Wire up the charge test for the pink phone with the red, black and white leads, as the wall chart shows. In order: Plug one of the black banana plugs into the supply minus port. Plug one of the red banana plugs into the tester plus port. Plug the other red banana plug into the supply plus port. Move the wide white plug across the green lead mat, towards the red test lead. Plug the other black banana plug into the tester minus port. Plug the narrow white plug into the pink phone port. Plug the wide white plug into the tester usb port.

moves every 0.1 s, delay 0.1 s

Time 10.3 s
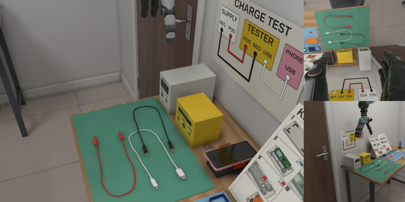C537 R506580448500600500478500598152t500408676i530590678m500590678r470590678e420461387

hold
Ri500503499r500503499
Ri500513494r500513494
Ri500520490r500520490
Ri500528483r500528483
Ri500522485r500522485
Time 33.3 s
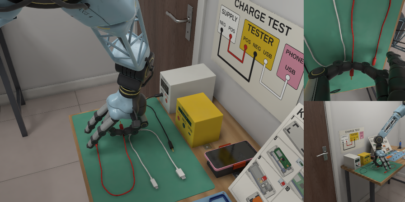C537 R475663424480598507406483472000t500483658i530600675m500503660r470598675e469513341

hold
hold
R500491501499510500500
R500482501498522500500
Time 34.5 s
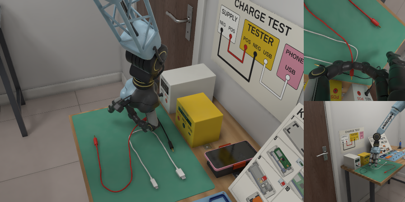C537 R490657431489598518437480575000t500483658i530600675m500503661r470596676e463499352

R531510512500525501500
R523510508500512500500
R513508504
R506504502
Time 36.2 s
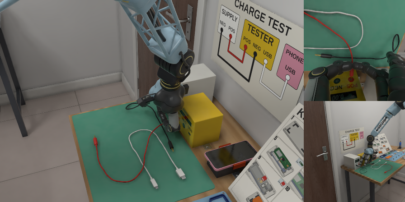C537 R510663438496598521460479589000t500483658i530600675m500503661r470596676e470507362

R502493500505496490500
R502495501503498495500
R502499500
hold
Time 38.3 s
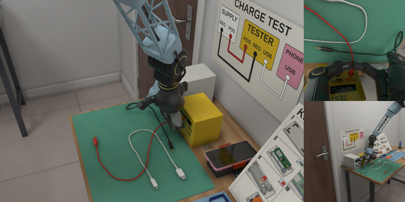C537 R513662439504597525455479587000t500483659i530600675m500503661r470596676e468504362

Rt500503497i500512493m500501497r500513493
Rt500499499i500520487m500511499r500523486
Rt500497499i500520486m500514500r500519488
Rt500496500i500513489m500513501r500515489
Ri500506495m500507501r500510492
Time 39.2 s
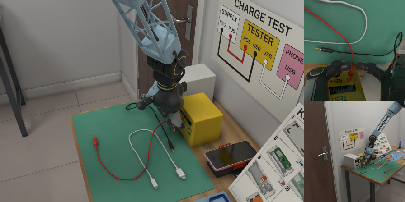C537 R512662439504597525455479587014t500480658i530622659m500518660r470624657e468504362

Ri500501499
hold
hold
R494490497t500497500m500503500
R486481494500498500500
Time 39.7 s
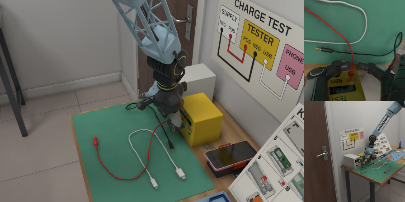C537 R511661439504597525455479587015t500480658i530625657m500518660r470624657e468503362

R470479488499492500500
R455487483499485500500
R445494479499479501500
R440497477499476501500
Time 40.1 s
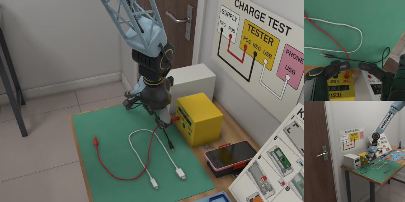C537 R499655434501597525444480580020t500477658i530625657m500521660r470624657e462496358

R439498476499470501500e489497468
R439499478499464501500e493502466
R444500479499457501500e497509466
R450501481498453500500e502513472
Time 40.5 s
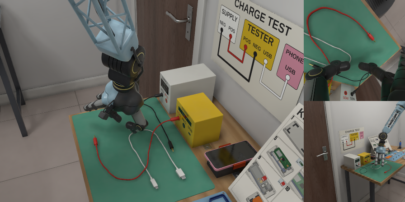C537 R474654425491597522415481549020t500477658i530625657m500521660r470624657e457493347

R455507485498451500500e508519479
R462512487498453500500e513521490
R476522491498464501500e518524501
R489526496499477501500
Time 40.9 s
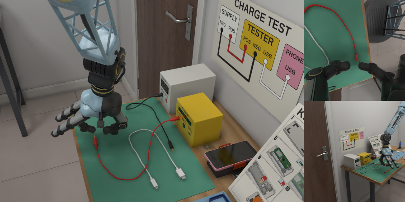C537 R457657418482598510402483487020t500477658i530625657m500521660r470624657e459498339

R498520500
R500508500500497500500
R500500500
hold
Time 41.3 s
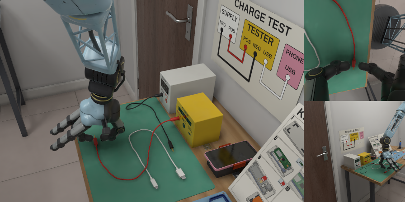C537 R456663418480598507405483474020t500477658i530625657m500521660r470624657e464505340

hold
R498508500
R496515500
R495518500
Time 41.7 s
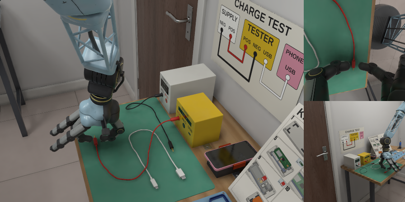C537 R455666418480598507405483474020t500477658i530625657m500521660r470624657e466507342

R496516500
R498512499
R500509500
R500505500
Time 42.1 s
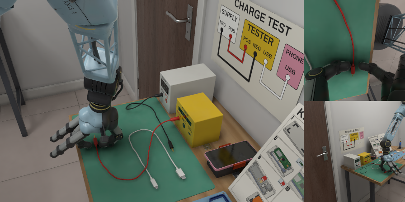C537 R454671418480598508405483474019t500479656i530625657m500521660r470624657e468509345

R499504500
Rt500498503
hold
Rt500497504
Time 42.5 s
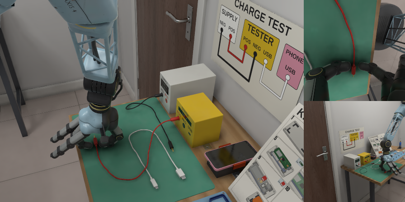C537 R454671418481598508405484474018t500479656i530625657m500521660r470624657e468509346

Rt500502503m500497500
R499504499t500503502m500495500
Rt500503502m500495500
Rt500503502m500495500
Rm500495500
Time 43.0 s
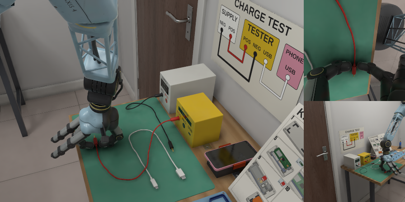C537 R455671418482598508405484474012t500481656i530625657m500516660r470624657e468509346

Rm500495500
Rt500503501m500495500
Rm500495500
Rt500503501m500495500
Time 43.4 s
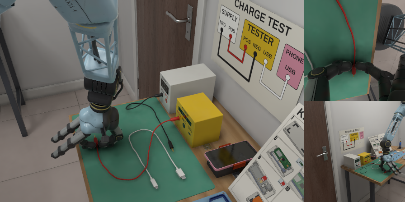C537 R455671418481598508405484474004t500483656i530625657m500510660r470624657e468509346

Rt500500502m500499500
Rt500500501i500498501m500497498r500499500
Rt500503500i500495505m500493496r500496503
Rt500505499i500493506m500491495r500493506
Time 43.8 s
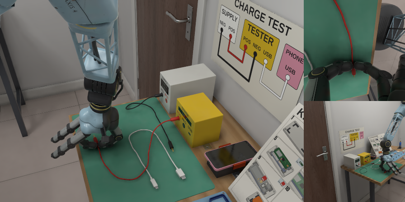C537 R455671418481598507405484474001t500484656i530624657m500508660r470624658e468509345

Rt500503500i500492506m500495498r500492506
Ri500492506m500498499r500492506
Ri500493505m500497499r500493505
Ri500494504r500494504
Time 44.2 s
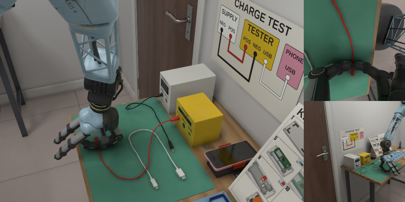C537 R455671418481598507405484474000t500484656i530615665m500505659r470615665e468509345

Rr500496503
hold
R498503499500501501500
hold
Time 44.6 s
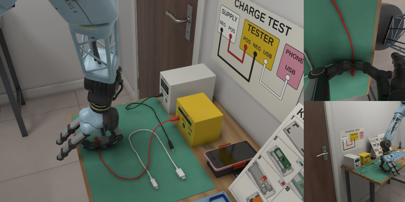C537 R455671418481598507405483474000t500484656i530609668m500506659r470610668e468509345

Ri500501500r500501499
hold
hold
R498501499
R498498499i500501499
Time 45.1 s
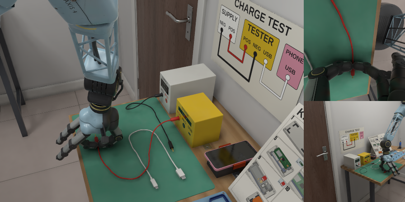C537 R454671418481598508405483475000t500484656i530611668m500506659r470611668e468509345

R498493499
R499488500t500503500
R500484500t500503499i500498501m500495497r500499501
R500482500t500504499i500496502r500497502
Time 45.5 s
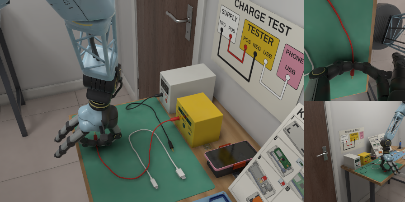C537 R454668418481598508405483475000t500485657i530611667m500506659r470611668e467507344

R500484500i500494503m500494496r500494504
Rt500503499i500492505m500495498r500492504
Rm500496498
Ri500497502r500496502
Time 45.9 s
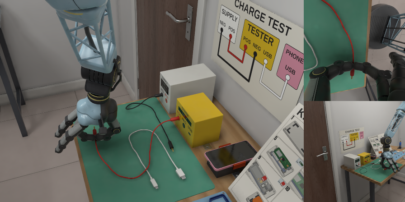C537 R454663418480598508405483475000t500485657i530604672m500506660r470604672e463503342

hold
R500498500500501500500
R501489502499505500500r500501500e494493497
R504479506499512500500
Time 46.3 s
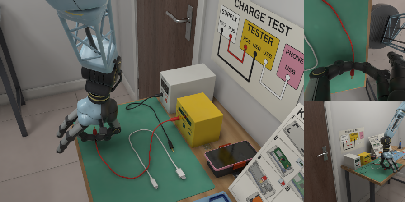C537 R454663418480598508404483476000t500485657i530602673m500506660r470602673e463503342

R513476518498523500500
R522481531498534501500i500499500m500495497r500498501
R529490542497541502500t500504499i500497502m500494497r500496502
R532496545498544502500t500504498i500495502m500493496r500495502
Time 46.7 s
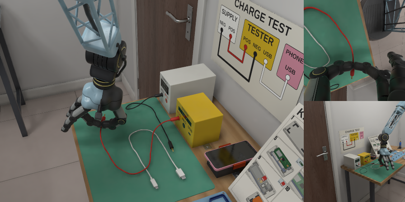C537 R462654429483598512404481519000t500485658i530601673m500506660r470601673e460496349

R533499546498544502500t500505498i500495502m500492496r500495502
R534500546498544502500t500506497i500496502m500491495r500496502
R535501545499543502500i500498501m500490494r500497501
R536503543499541501500m500491495
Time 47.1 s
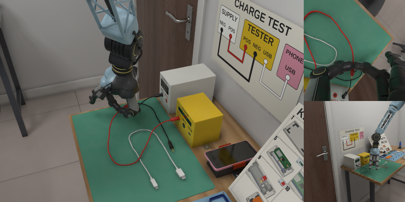C537 R476654447489598517434480572000t500486658i530596676m500505660r470596676e462495367

R537510535500533501500m500490494
R537516527500523501500
R532518515500512500500
R523514509i500499500
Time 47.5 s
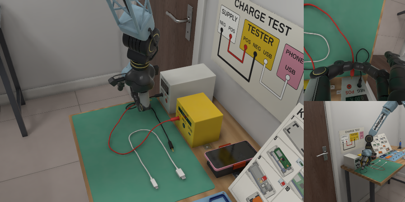C537 R490660459493598519464479591000t500486658i530595676m500505660r470595676e466500380

R512508504
R506504501
Rt500505498m500493496r500499501
Rt500503498i500502500m500495497r500501500
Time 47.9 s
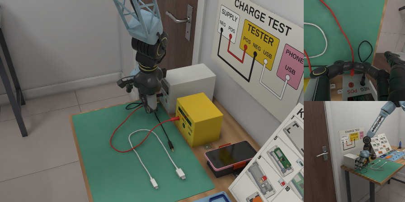C537 R494662460494598519464480591000t500486658i530594676m500505660r470595676e468503381

Ri500504498r500504499
R500500500i500505498r500505498
Ri500505498r500505498
Ri500504498r500504498
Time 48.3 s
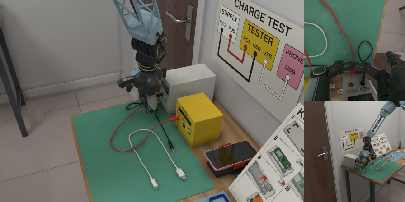C537 R494662460494598519463480591000t500485658i530599674m500505660r470599675e468503381

hold
Ri500501499
Rr500501499
R503500501
R508500502i500501500
R512500504500499500500
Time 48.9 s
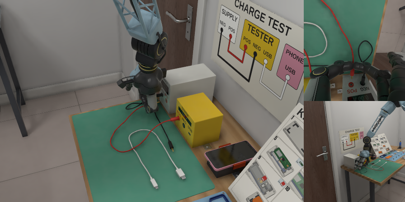C537 R494662460494598519463480591000t500485658i530602673m500505660r470602673e468503381

R513500504
R513501505501499500500
R510503504
R508502503502498497500
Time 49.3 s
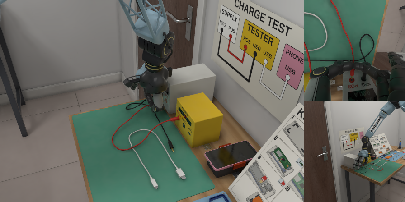C537 R499662462494598520462479590000t500485658i530603673m500505660r470602672e470507380

R504499502504496490500
R502497501505495488500
Rt500504498
Ri500497501m500494497r500498501
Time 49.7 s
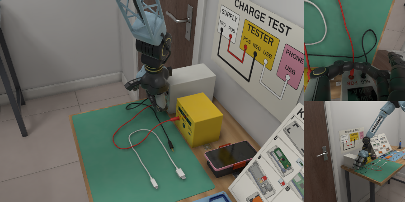C537 R501662462502597524456479588000t500485658i530603673m500505660r470602672e468503382

R502499500t500505497i500496502m500493496r500496502
Rt500506497i500495502m500492495r500494503
Rt500507496i500496502m500490494
R504498502i500496502r500496502
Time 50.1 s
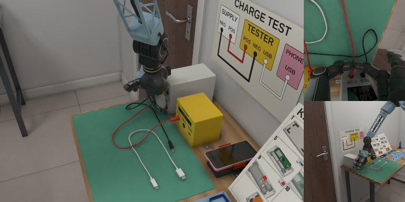C537 R501662462504597525455479587000t500485658i530598675m500505660r470598675e467502383

R506498503
R508498503
R508498503
R510497504
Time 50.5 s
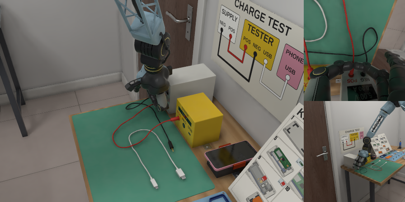C537 R502662463503597525455479587000t500485659i530595676m500505660r470595676e468503382

R511497504
R509498503
R508497503
hold
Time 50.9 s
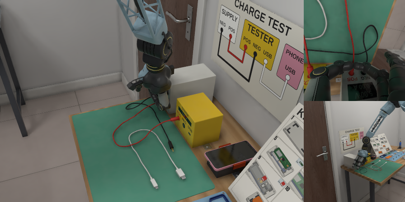C537 R504662463503597524456479587000t500485659i530595676m500505660r470595676e468504382

R508497503501500499500
hold
R505498502
R500500500
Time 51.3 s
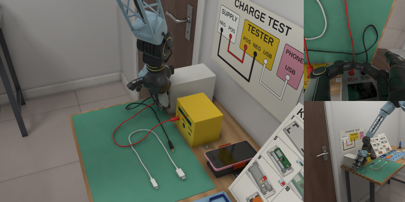C537 R504662463503597525456479587000t500485659i530595676m500505660r470595676e468504382

R497500499
hold
hold
R498500499
Rt500504497i500507496m500495496r500507497
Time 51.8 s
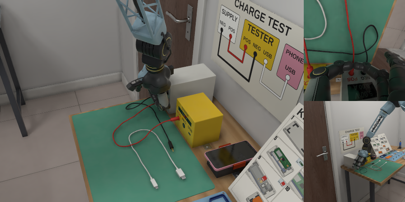C537 R504662463504597525455479587000t500485659i530595676m500505660r470595676e468503382

Rt500499498i500519490m500505498r500517491
Rt500495500i500522486m500511500r500521487
Rt500495500i500520486m500512501r500516489
Rr500514489
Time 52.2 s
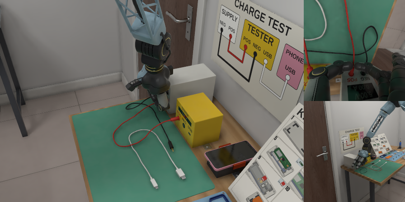C537 R503662463504597525455479587009t500482658i530616664m500514660r470615665e468503383

Rt500498500i500508493m500504500r500510492
hold
hold
hold
